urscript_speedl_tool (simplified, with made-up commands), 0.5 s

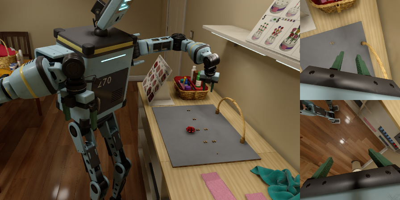R -237 435 695, 0 100 0, 90 0 -44, 110. L 383 556 1307, 10 96 26, 94 0 -35, 37. Base. Camera 1576, 1 44 90, 100 -3 0

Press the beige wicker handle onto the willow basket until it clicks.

right: speedl(in_tool([0.000, 0.000, 0.000, 0.00, 0.00, 0.00]), a=5)
right: rq_move(0)
left: speedl(in_tool([-0.051, 0.028, 0.133, 0.24, 0.04, -0.81]), a=5)
left: rq_move(169)
set_base([0.000, 0.000, 0.000])
